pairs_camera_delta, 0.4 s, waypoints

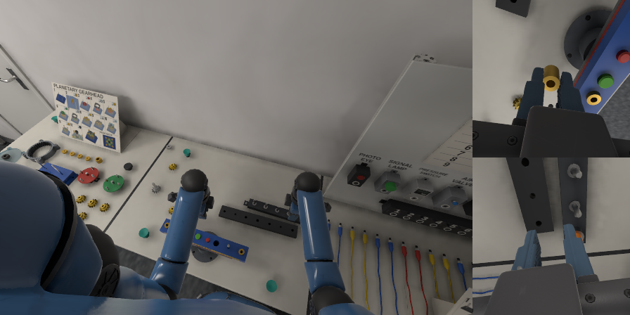R 221 219 836, 0 62 79, 25 -76 60, 30. L -125 209 810, 0 62 79, -15 78 -61, 19. Base. Camera 908, 0 -62 -78

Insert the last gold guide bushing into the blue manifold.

R: position x=+9 y=-23 z=+29 rotation rx=-0.1 ry=+2.4 rz=+3.0 | L: position x=+32 y=+41 z=-48 rotation rx=+0.1 ry=+4.0 rz=+4.9 grip=-10 | base forward=+0 left=+0 turn_left=+0.0
